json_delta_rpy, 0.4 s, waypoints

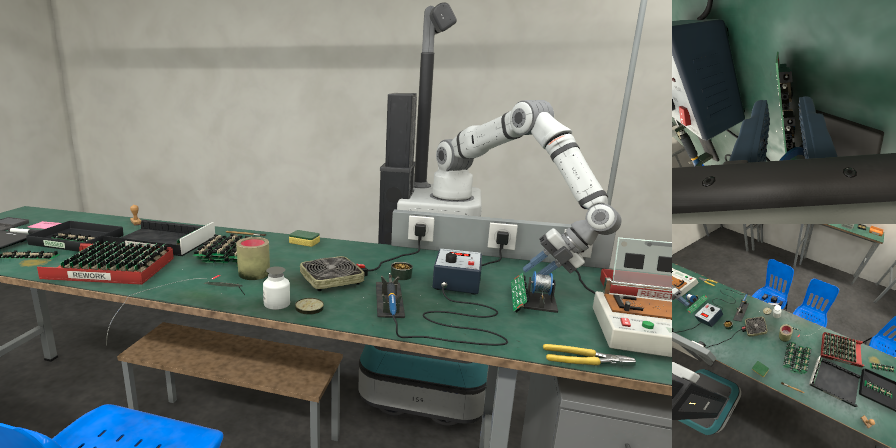R 305 -524 56, -67 1 -74, 74 -2 -67, 24. Base. Camera 120 -1837 569, -26 92 -30, 96 27 0

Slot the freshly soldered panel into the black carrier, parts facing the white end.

{"arm": {"position": {"x": -16.4, "y": -0.1, "z": -17.6}, "rotation": {"roll": -0.1, "pitch": 0.0, "yaw": -0.5}}}
